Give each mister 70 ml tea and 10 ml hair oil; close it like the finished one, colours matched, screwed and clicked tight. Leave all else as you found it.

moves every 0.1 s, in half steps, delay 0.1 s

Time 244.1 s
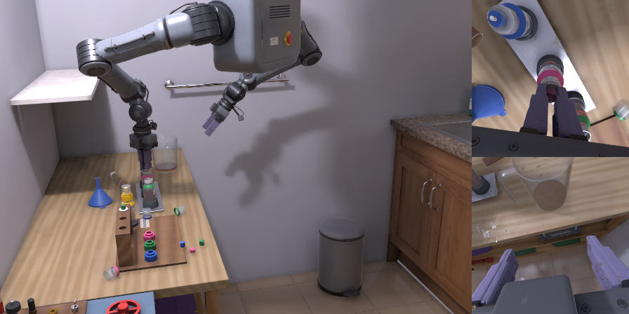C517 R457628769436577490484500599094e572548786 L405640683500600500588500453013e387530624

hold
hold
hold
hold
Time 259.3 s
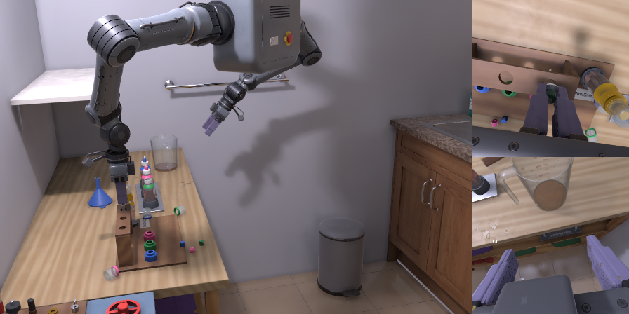C517 R457628769436576490484500599094e572548786 L403631595499600500479500598013e426509544

L499416503499500498500
L489424518498494505500
L470442545497486520500
L463462572499480526500
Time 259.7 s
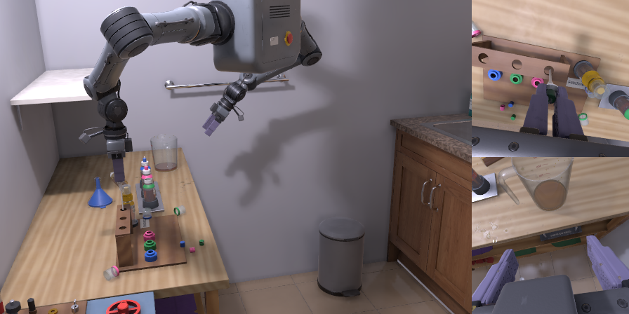C517 R457628769436576490484500599094e572548786 L402616596498600500477500597013e432507541

L462482591502474529500
L471494599508470526500
L487496606514470517500
L499496608517470506500
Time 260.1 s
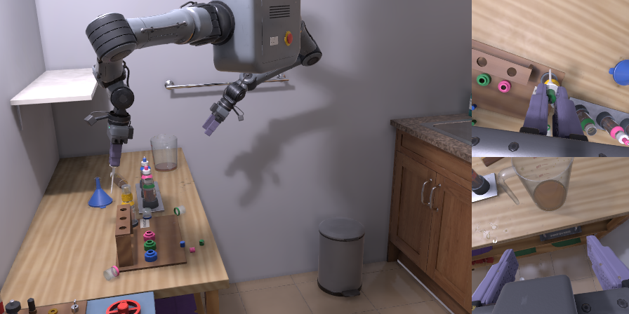C517 R457628769436576490485500599094e572548786 L395610618476597500458490590013e414512552

L512498606519470496500e423516578
L521498603515468489500
L531496600512468484500
L549498594505470476500
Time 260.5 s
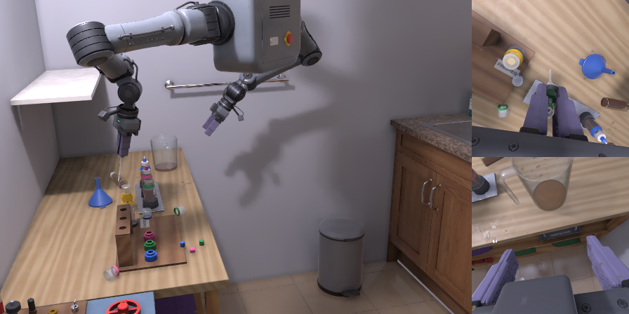C517 R457628769436576490485500599094e572548786 L398610641479598506438481576013e397516572

L562500585496472468500e440504621
L557506564490478471500e452490610
L534518536492486482500
L517522513497492490500
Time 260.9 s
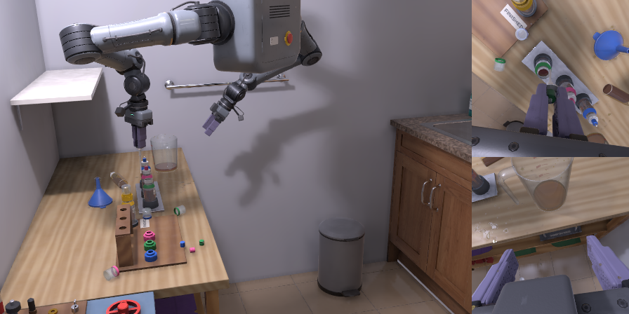C517 R457628769436576490485500599094e572548786 L409610658497600501423497563013e387516594

L506512503498498497497
L501502502500500500497
hold
hold
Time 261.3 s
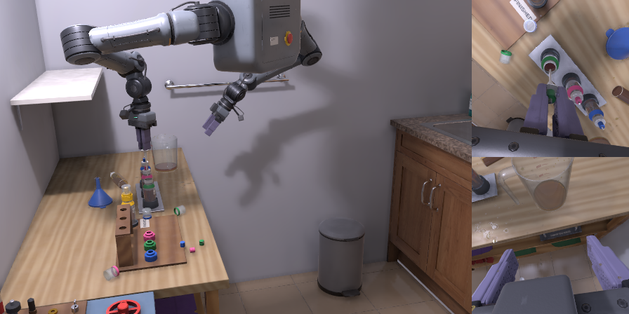C517 R457628769436576490484500599094e572548786 L411613659500600500421500562013e387517595

hold
L500500500500500500497
L500500500500500500497
L500500500500500500497
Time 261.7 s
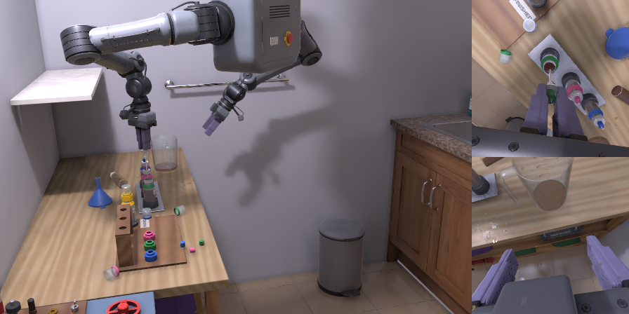C517 R457628769436576490484500599094e572548786 L411613659500600500421500562013e387517595

L500500500500500500497
L499500498500500500497
L499500498500500500497
L500498500500500500497
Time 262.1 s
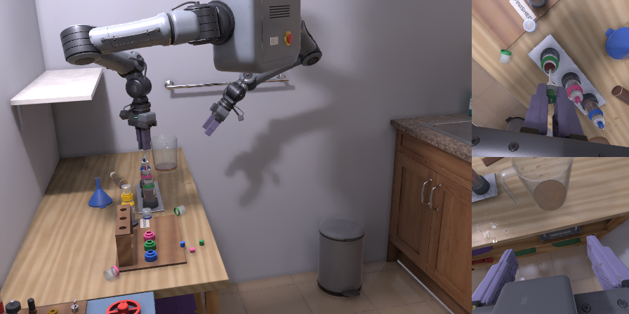C517 R457628769436576490484500599094e572548786 L411613658500600500421500562013e387517595

L501498502500500500497
L500500500500500500497
L500500500500500500497
L500506500500500500497
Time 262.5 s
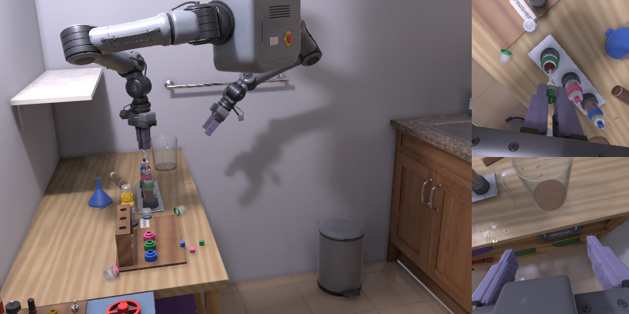C517 R457628769436576490484500599094e572548786 L411613659500600500421500562013e387517595

L503526501500500500497
L504550500500500500497
L503574501500500500497
L501588502500500500497
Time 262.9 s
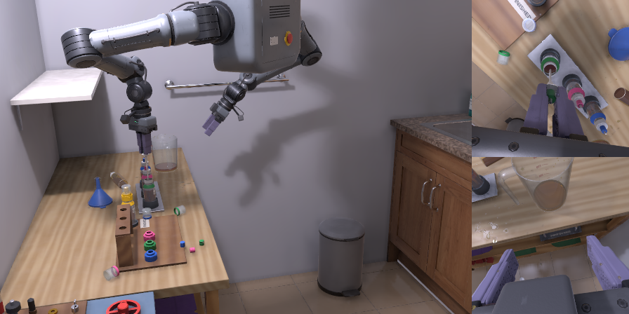C517 R457628769436577490484500599094e572548786 L411621659500600500421500561013e388523597

L502584499500500500497
L500568500e505532513
L500548500e501518511
L500530500501500502517
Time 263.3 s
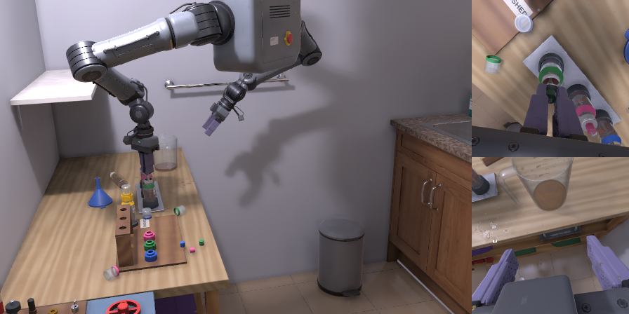C517 R457628769436577490484500599094e572548786 L411638659500600499421501562013e389530600

L500514500
L500504500
hold
hold
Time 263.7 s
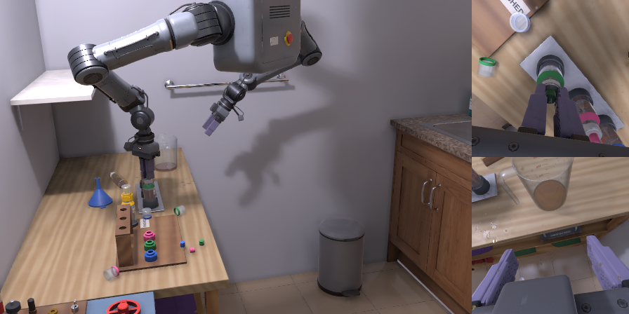C517 R457628769436576490484500599094e572548786 L411641659500600500421500562029e389531600

hold
hold
hold
hold
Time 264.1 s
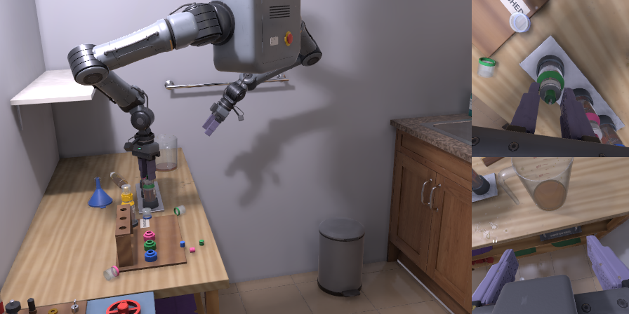C517 R457628769436576490484500599094e572548786 L411641659500600500421500561030e389531600

hold
hold
hold
hold
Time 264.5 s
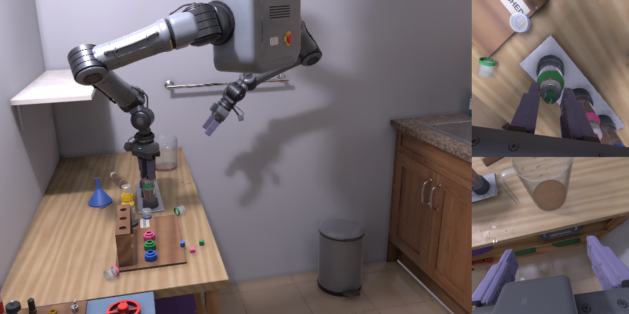C517 R457628769436576490484500599094e572548786 L411640659500600500421500561030e389531600

hold
hold
hold
hold
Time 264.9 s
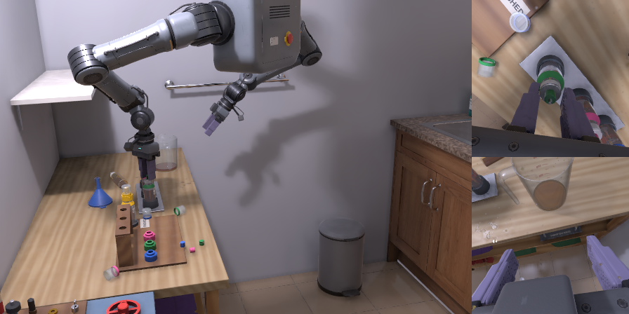C517 R457628769436576490484500599094e572548786 L411640659500600500421500561030e389531600

hold
hold
hold
hold
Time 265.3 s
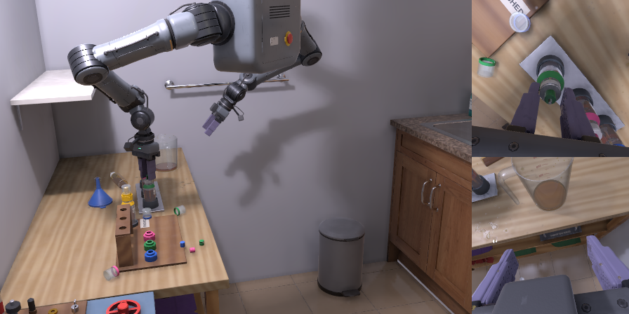C517 R457628769436576490484500599094e572548786 L411640659500600500421500561030e389531600

hold
hold
hold
hold
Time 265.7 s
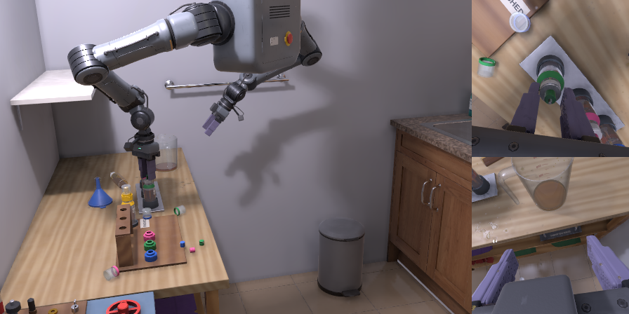C517 R457628769436576490484500599094e572548786 L411640659500600500421500561030e389531600

hold
hold
hold
hold
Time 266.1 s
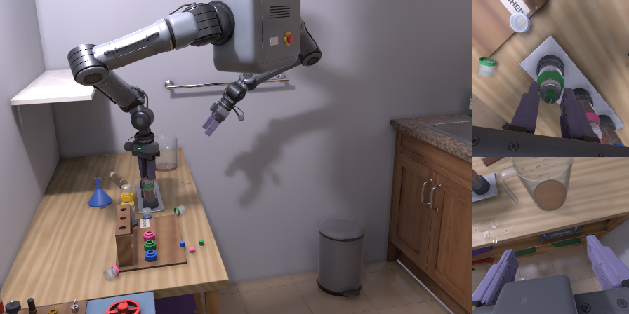C517 R457628769436576490484500599094e572548786 L411640659500600500421500561030e389531600

hold
hold
hold
hold
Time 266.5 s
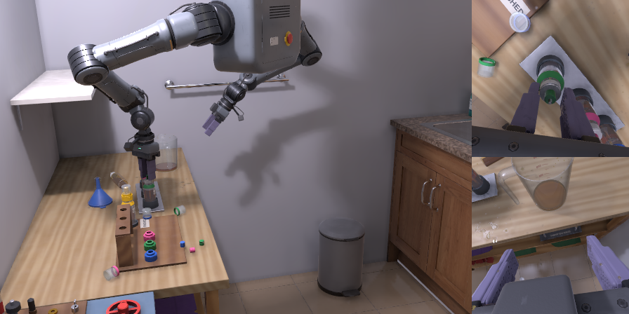C517 R457628769436576490484500599094e572548786 L411640659500600500421500561030e389531600

hold
hold
hold
hold
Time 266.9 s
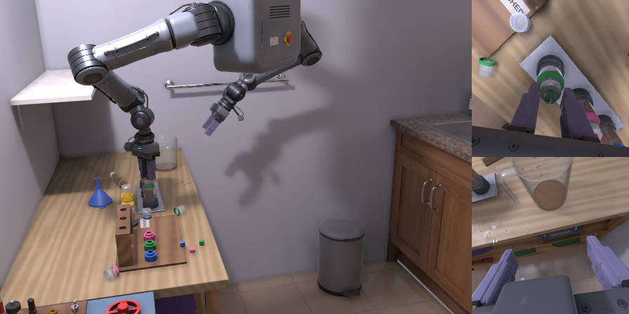C517 R457628769436576490484500599094e572548786 L411640659500600500421500561030e389531600

hold
hold
hold
hold
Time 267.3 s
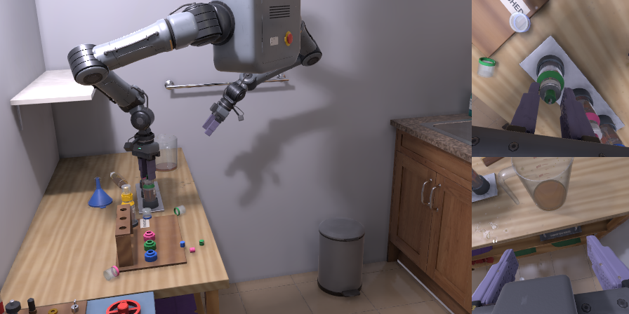C517 R457628769436576490484500599094e572548786 L411640659500600500421500561030e389531600

hold
hold
R497504479499498503497 L500476500
R493510451498496508500 L500454496500498500507
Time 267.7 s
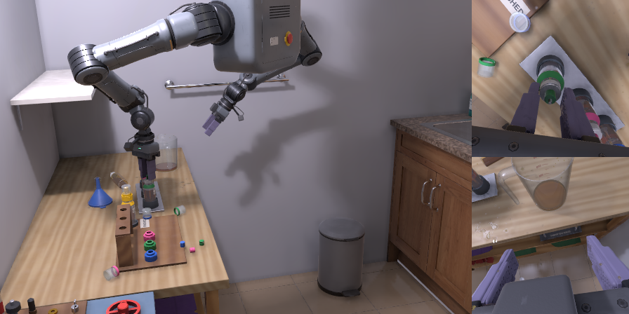C517 R457628769436576490484500599094e572548786 L411640659500600500421500561030e389531600

R484518424495494512500 L503450473500486500500
R478520409494492515497 L509458451500472500520
R465522402495492519500 L512482424499458498500
R457524407495492519497 L516506406499446498520
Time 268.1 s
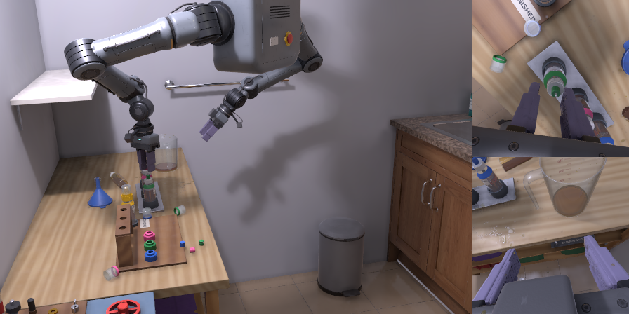C517 R453632751430569484479501598088e571560778 L413630651500600500413500549040e391526587

R449524410495490519500 L520516397500440500500
R442522413495490519497 L520518397500440500500
R434524420495490519500 L518518398500442500500
R431524427494492522497 L516516399500442500500
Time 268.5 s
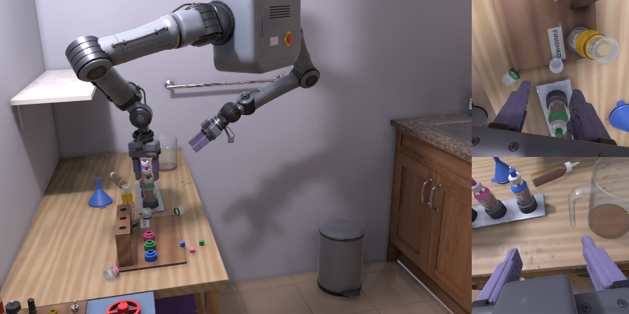C517 R443637734423559477473502596082e566571769 L416633631500600500401500511052e400524570

R425522432494492522500 L518516398500442500500
R420522440495492519497 L518516398500442500500
R413520453495492516500 L516516399500440500500
R414520461497494515497 L517516401500440500500
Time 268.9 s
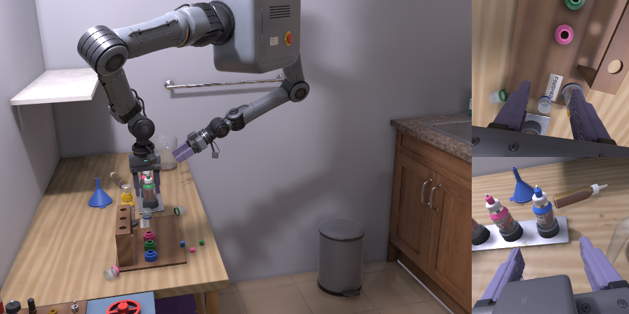C517 R426642718416545469466501594076e552582757 L420637609500600500406500467052e415516552

R431516472499496510500 L518516398501442502500
R454514480498498504497 L518516398500442500500e556462466
R480510493e474502494 L519518400500442500500e544468475
R496502500500500500497 L518518402500442500500e531470485
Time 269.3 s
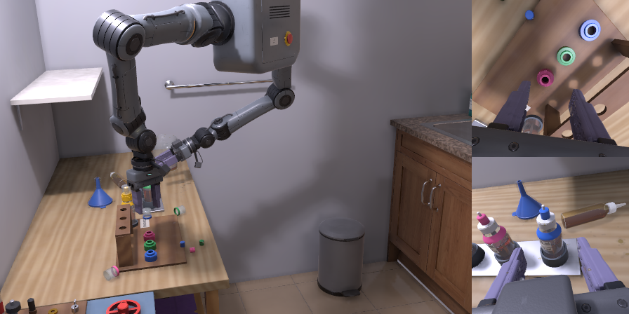C517 R410646711414537465463500593070e536587750 L424641583500600500434500424052e430506542

R501500502 L519520404500444500500e513476495
R500500500500500500497 L515526418500452500500e500490500
R500500500 L508532449500472500500e483510507
R501500502500500500497 L502538483e472526516
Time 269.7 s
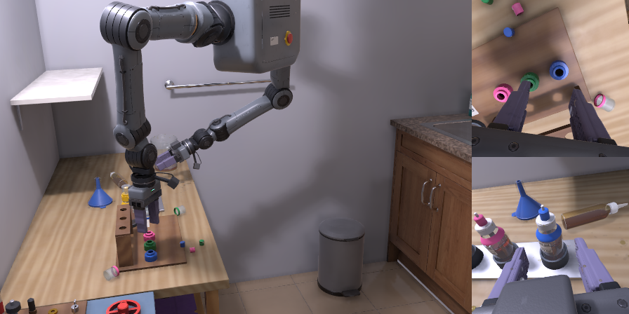C517 R410646711414537465463500593064e536587751 L428645565500600500465500406052e432503541

L500526500e476522511
L501508502
hold
L500500500500500500500
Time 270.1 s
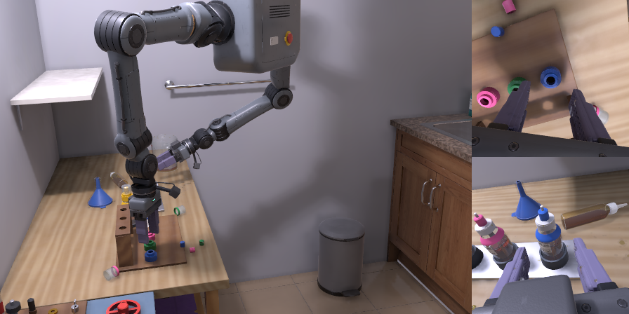C517 R410646712414537465463500593061e536587751 L428650563500600500469500405052e428507543

hold
hold
hold
hold
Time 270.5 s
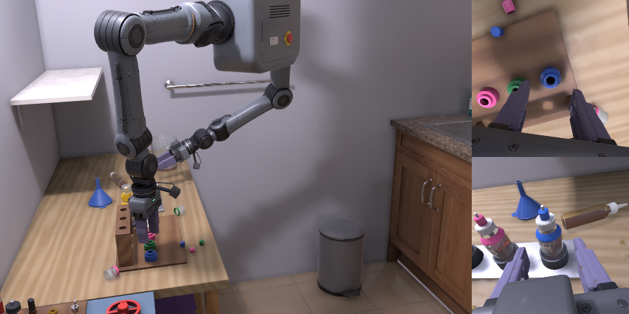C517 R410646711414537465463500593061e536587751 L428650563500600500469500405052e428507543

hold
L500520500
L500540500
L501552502
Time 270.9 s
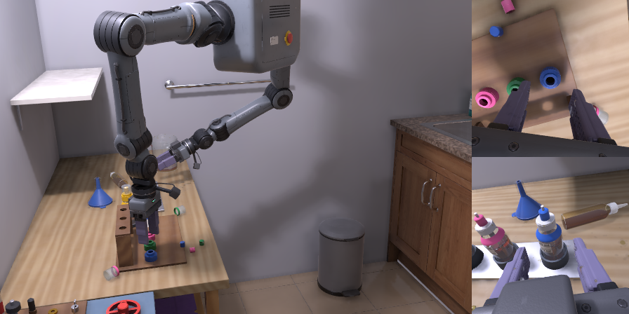C517 R410646711414537465463500593061e536587751 L428653563500600500469500405052e425511545

L500556500
L501552497
L499540498e488542516
L500522500
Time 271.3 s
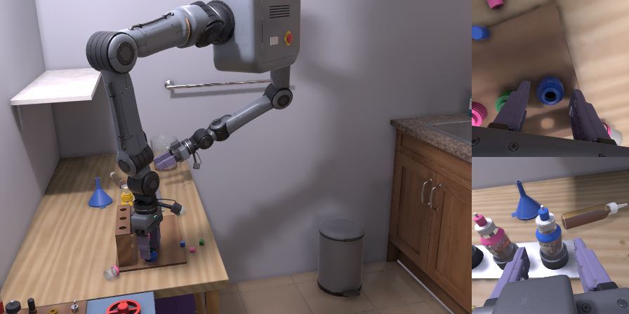C517 R410646711414537465463500593061e536587751 L428664563500600500469500405052e419519549

hold
hold
L500500500500500500460
L500500500500500500460
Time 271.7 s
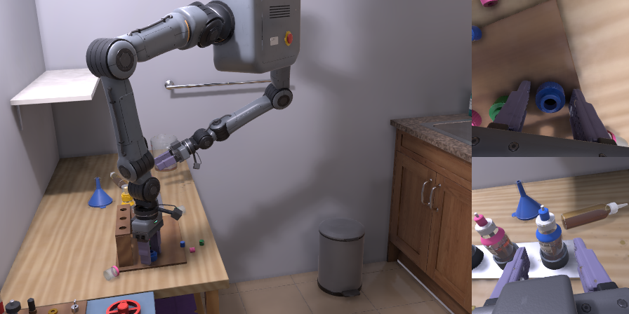C517 R410646711414537465463500593061e536587751 L428667563500600500469500405052e419522550

L500500500500500500460
L500500500500500500460
L500500500500500500465
hold
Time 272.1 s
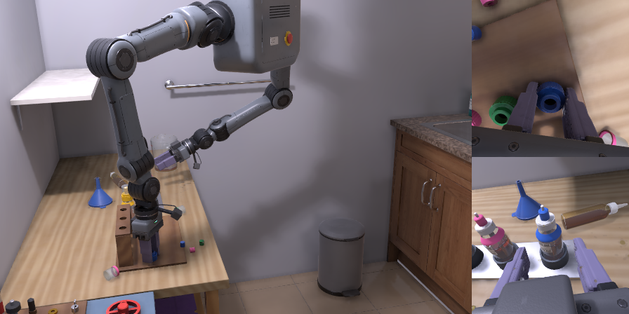C517 R410646711414537465463500593061e536587751 L428667563500600500469500405034e419522550

hold
hold
hold
hold
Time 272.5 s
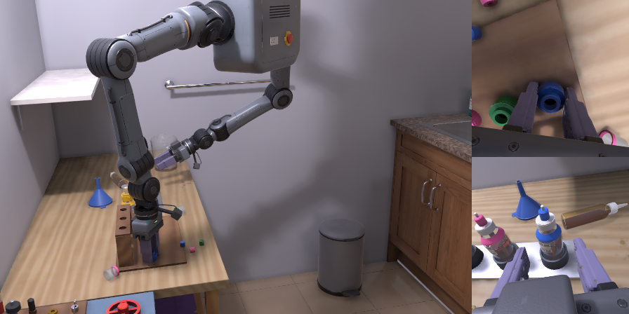C517 R410646711414537465463500593061e536587751 L428667563500600500469500405034e419522550

hold
hold
hold
hold
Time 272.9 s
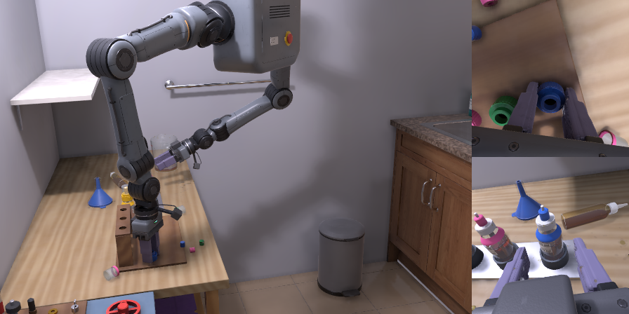C517 R410646711414537465463500593061e536587751 L428667563500600500469500405034e419522550

hold
hold
hold
hold
